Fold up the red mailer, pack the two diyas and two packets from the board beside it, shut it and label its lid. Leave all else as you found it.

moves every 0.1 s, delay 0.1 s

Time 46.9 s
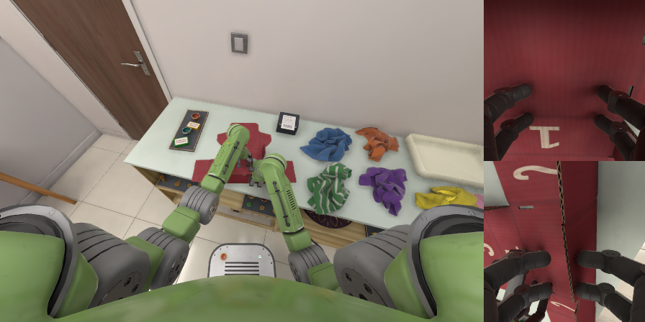C557 R517672345481590540488539408024t518480631i518520629m482518629r482479630e549637249 L498684367501599511400501502070t519543646i518457645m482457645r482543645e469621289 E500557

R515514521503501503500m500501501
R512513517501500501500m500503502 Lt499498500
R507500500i500498501
R502485482498500498500 Li500497501
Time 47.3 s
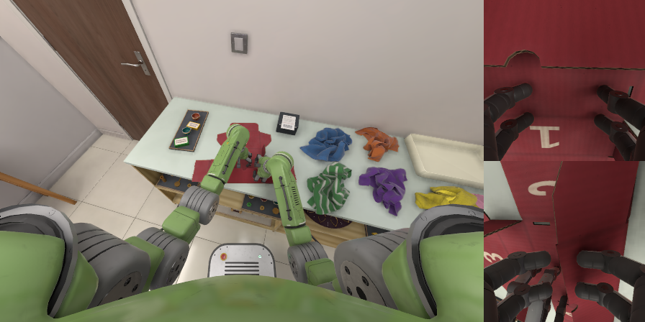C557 R522677352478588543486540410024t518480631i518520628m482519630r482479630e549638252 L498684367501599511400501502070t518542646i518457646m482457645r482543645e469622289 E500557

R500479470495499496500i500499502
R501479465491498493500t500497500i500502501m500503500r500498500 Lt500498500
R508484461486498490500t500492500i500509501m500509500r500492500
R515489457483498488500t500491500i500513500m500510500r500491500 Lt500499500
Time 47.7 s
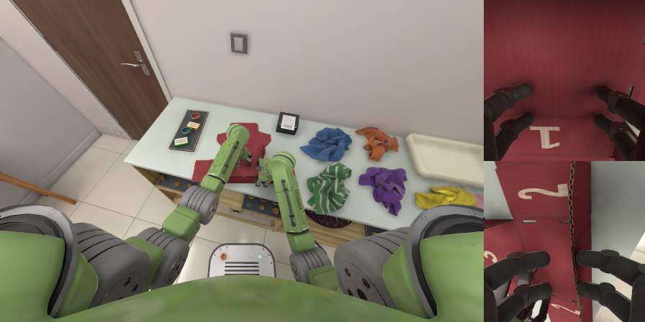C557 R523669340484592535490534406026t518478631i518520631m482521630r482478630e550636248 L498684367501599511400501502069t518542645i518457645m482457645r482543645e469621289 E500557

R524495455482499486500i500510500
R530498454482499485500i500504499 L499508496
R532501454482500485500m500501500 L498499493t500499500
R531505455483500486500e504480484 L497489488499500501500e499504494
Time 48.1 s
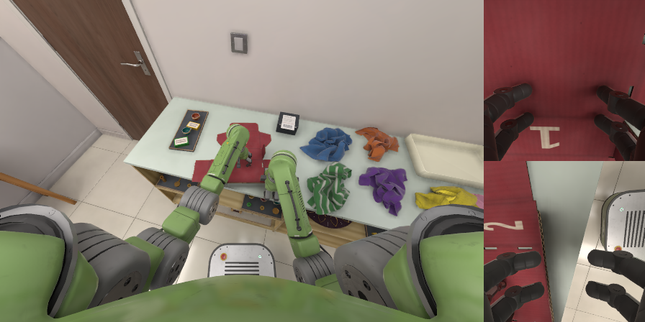C557 R533667321501599512495512401044t518470631i518531631m482530630r482470631e550631244 L498684367501599510400501502069t518542645i518457645m482457645r482543645e469621289 E500557

R525517461486500489500 L494484479498500501500t500501500
R519526468491500492500 L490485470497501501500i500502499
R510521480495500495500 L485495461494501501500i500503499
R503508491 L484499461493501500500
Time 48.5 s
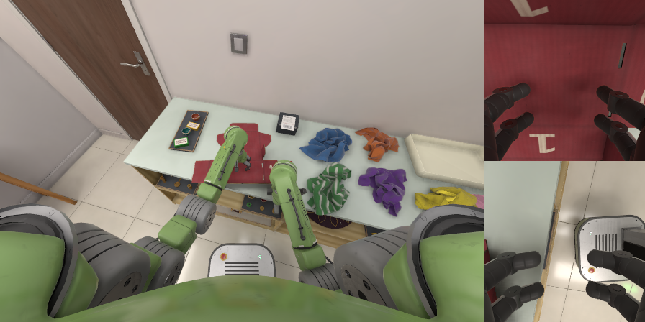C557 R543675306515599495496496400044t518470631i518530630m482530630r482470631e552628236 L495680357500600507400500503071t518542645i518455646m482457645r482543645e466624282 E500557

L487507469
R500501500 L492513480496500500500
L496518488
L499518493
